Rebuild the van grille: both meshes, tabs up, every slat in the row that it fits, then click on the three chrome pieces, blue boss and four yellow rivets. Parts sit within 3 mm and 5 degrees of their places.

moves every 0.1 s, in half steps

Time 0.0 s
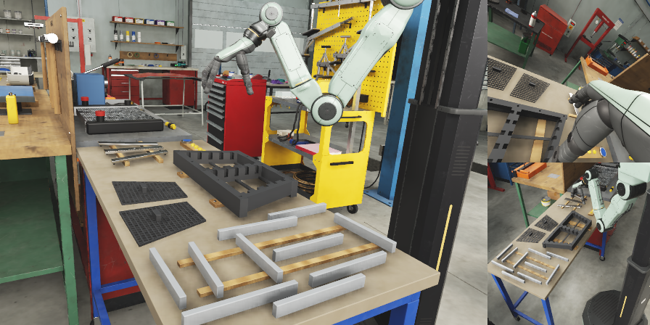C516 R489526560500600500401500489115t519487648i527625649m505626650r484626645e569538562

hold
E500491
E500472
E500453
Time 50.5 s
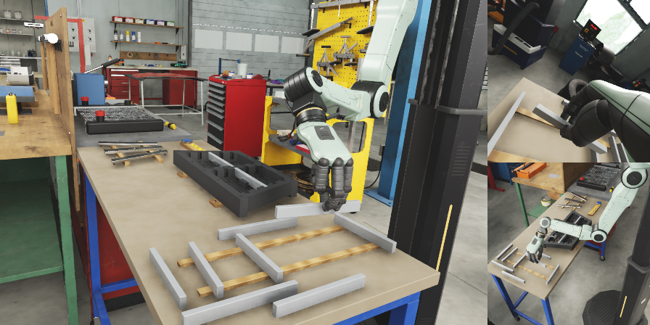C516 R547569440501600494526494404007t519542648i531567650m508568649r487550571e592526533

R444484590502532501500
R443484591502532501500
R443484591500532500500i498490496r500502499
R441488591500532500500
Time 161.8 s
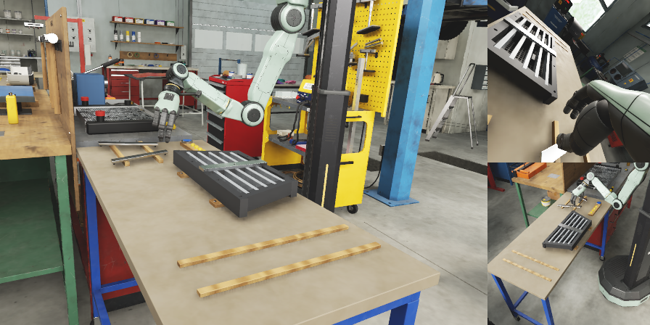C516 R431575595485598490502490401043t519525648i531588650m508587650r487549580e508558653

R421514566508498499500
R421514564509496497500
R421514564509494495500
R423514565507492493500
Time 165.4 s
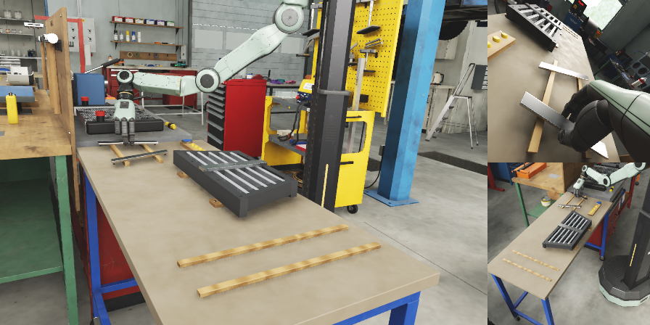C516 R389588629500600500518500402024t519532649i531574650m509576650r487549575e464527661

R504450499m499492497r500500497
R516456490499506504500i498491497r500501497
R529470482497510508500
R538476480497512508500r500501497
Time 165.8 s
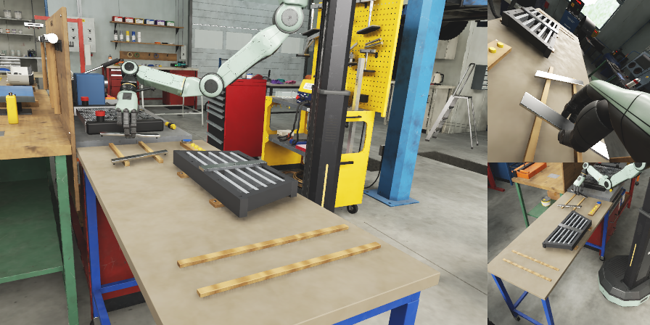C516 R391580628498600500515500401024t519532649i531574650m508575650r487549572e469533660

R538478478497512506500
R547482473497514508500r500501497
R556484468494516509500
R565486464492516509500
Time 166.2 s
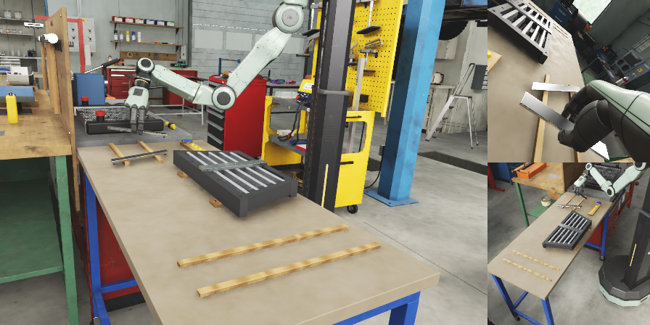C516 R402575622490599497503498400024t519532649i531574650m508575650r487551568e483545659

R574484457492514509500
R583482450493514507500
R589482447491512505500
R591482448491510503500
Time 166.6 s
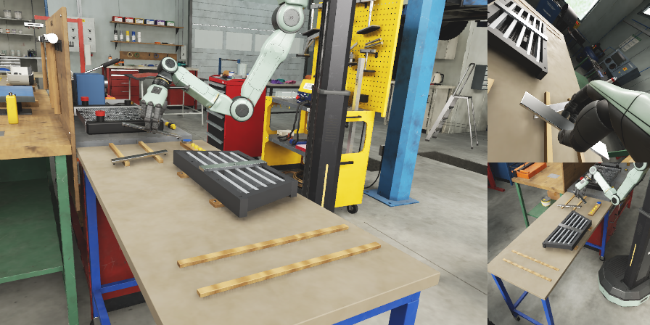C516 R419571611483598493492492401024t519532649i531574650m508575650r487551568e502556657

R591484448494506499500
R590486446496500497500
R590486444497496495500
R588486445499492494500
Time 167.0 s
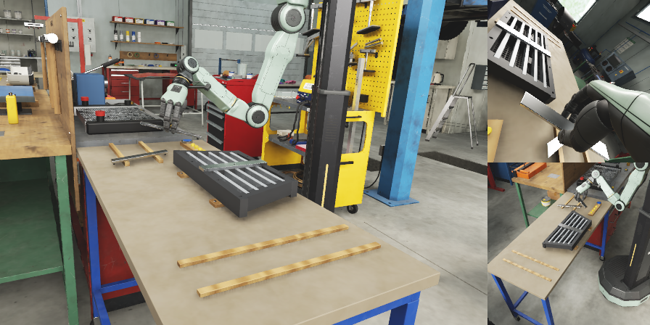C516 R440567598483598490490489401024t519532649i531574650m508575650r487551568e516561655

R588494445502486490500
R590504444504482488500
R588512443508480487500
R586516443510476487500
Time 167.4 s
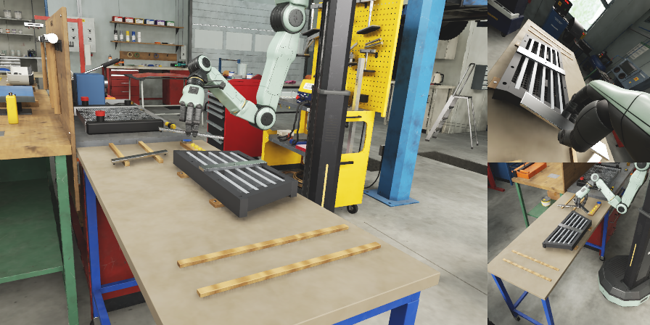C516 R460567586491599493501493400024t519532649i531574650m508575650r487551568e522562652

R575522449510474487500
R561526459510478489500
R539530474508484491500
R518530489
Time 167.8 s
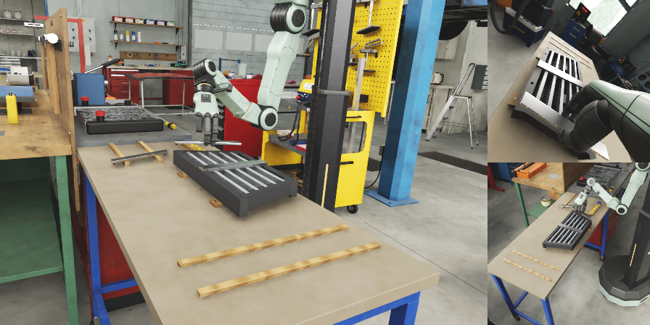C516 R474573577499600500517500401023t519532649i531574650m508575650r487551568e524561649

R505518497
R500506500
R500502500500498500500
hold
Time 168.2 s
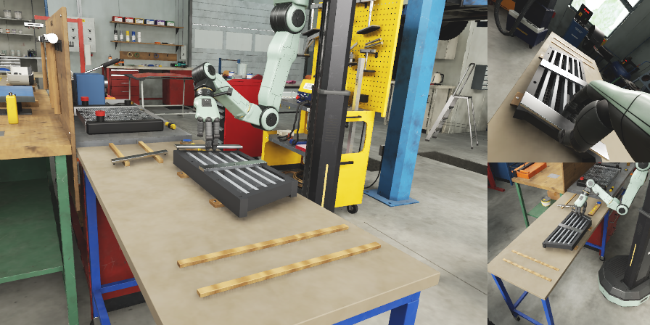C516 R475576577500600500518500402023t519532649i531574650m508575650r487551568e524562649

hold
hold
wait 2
R500500500498502500500
R502500498498506500500
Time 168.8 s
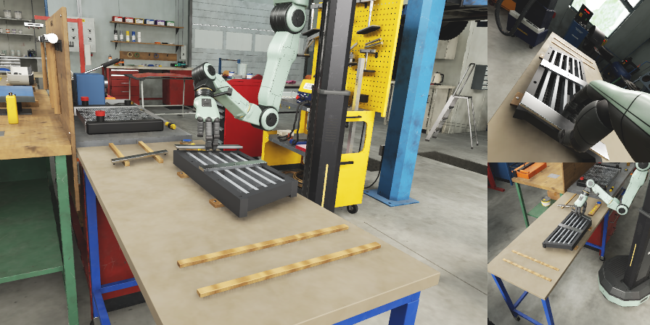C516 R475576577500600499518499402023t519532649i531574650m508575650r487551568e525562650

R504504499498506500500
R502508498
R500510498
R500510500
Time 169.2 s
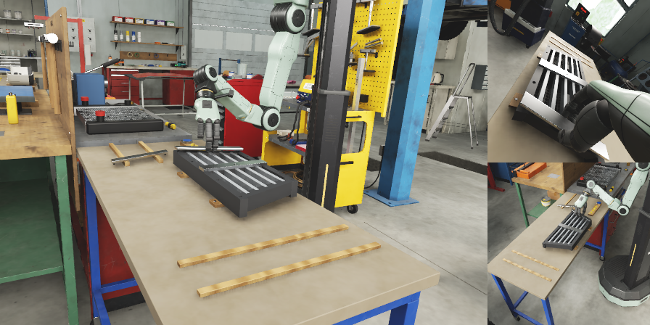C516 R475577576500600499515499401023t519532649i531574650m508575650r487551568e526562651

R500506500
R500502500
hold
hold
R500498500t501511497i499495498m500496498
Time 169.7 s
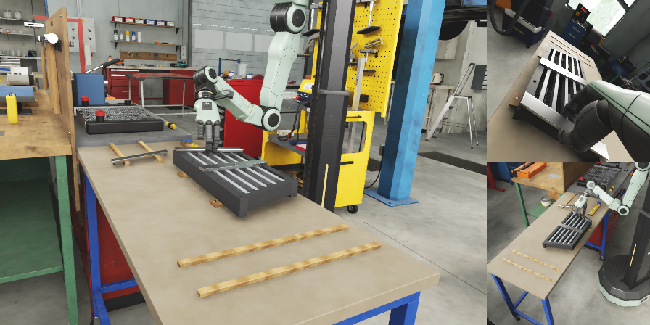C516 R475578576500600499515499401023t519532649i531574650m508575650r487551568e527562651

R500496500t500502500i500499500m500499500
Rt500499500i500501500m500501500
hold
Rt500499500i500501500m500501500
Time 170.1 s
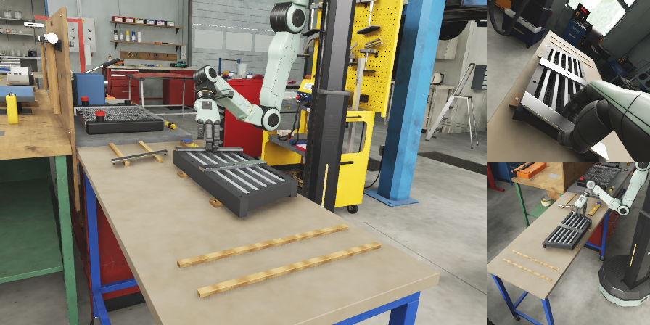C516 R475578576500600499515499401027t519530649i531576650m508577650r487551568e526562651

R500496500i500501500m500501500
R500482500t500496500i500504500m500504500
R500470500t500495500i500508500m500507500r500499505
R500478500500502500500t500497500r500499506
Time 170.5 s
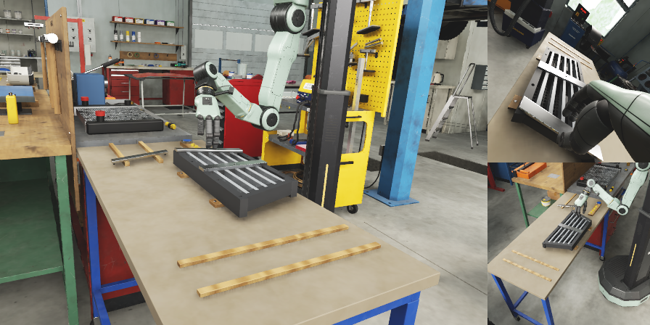C516 R475573576500600498515498401037t519526649i531582650m508582650r487550571e525562650

R497492506t500501500r500499506
R490502527502500500500r500499506
R483504546502500498500t500502500r500499505
R486506534r500499504
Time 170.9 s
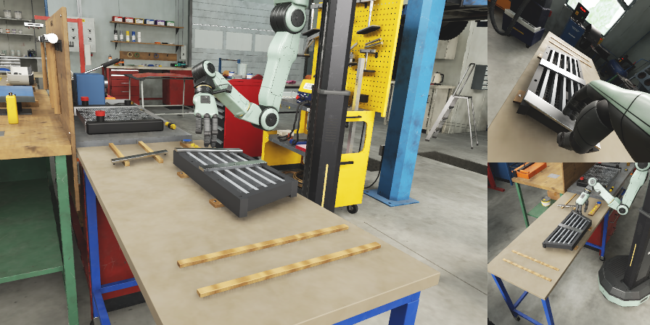C516 R473574583500600499514499401037t519528649i531584650m508584650r487549578e525562651

R494508513
R498512500r500500501
R500514498
R500518500
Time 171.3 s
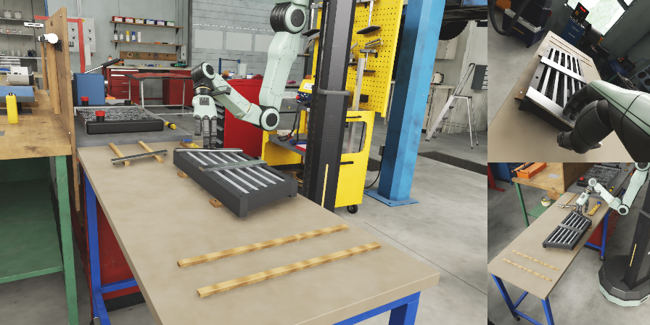C516 R473576583500600499515499401036t519528649i531583650m508583650r487548579e525562652

R500526502
R500532502m500501500
R500538502i500501500
R500538502
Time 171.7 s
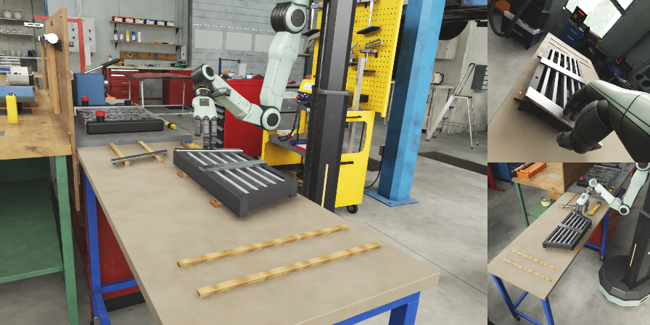C516 R473576583501600496515496401035t519528649i531582649m508582649r487548579e526562653

Rm500503501
Ri500503502
R499536504510500502500m500504503
R499532504t500498500i500506503m500507503
R499516504t500497500i500508503m500509503
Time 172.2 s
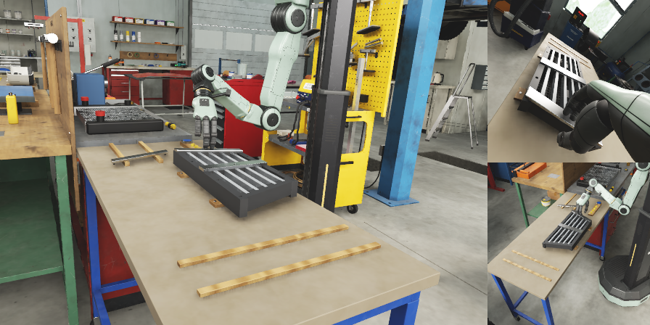C516 R473576583501600496515496401036t519528649i531583649m508582649r487548579e526562653

R498500502i500509503m501510503
R497488493506498503500m501508502
R490480486501498504500i500506501m501506501
R474480476497496508500i500498499m500499499
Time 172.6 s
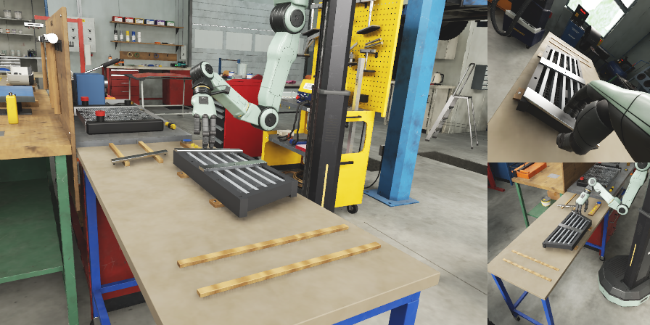C516 R471574582500600498516498401048t519525649i531591652m509592652r487548579e524562651

R455484466492492511500i500496498m499496498
R436488457488486514500m499495499
R422492455488482514500
R413494462492480515500
